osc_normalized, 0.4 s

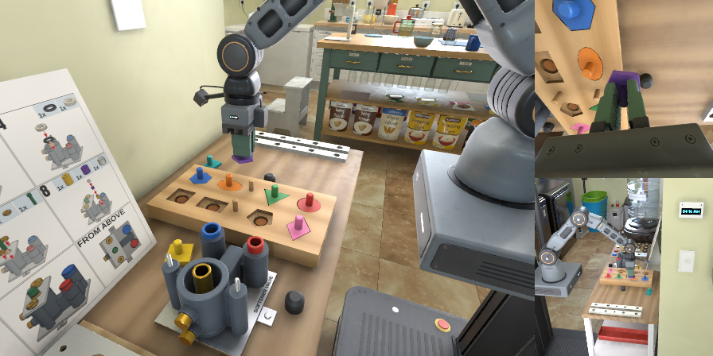R 543 80 104, 0 0 -100, 10 -99 0, 13. Base. Camera 302 573 380, 30 -79 -54, -93 -36 2

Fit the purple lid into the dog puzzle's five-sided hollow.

[-0.316, 0.429, 0.005, 0.001, -0.002, -0.081, 1.00, 0.000, 0.000, 0.000]
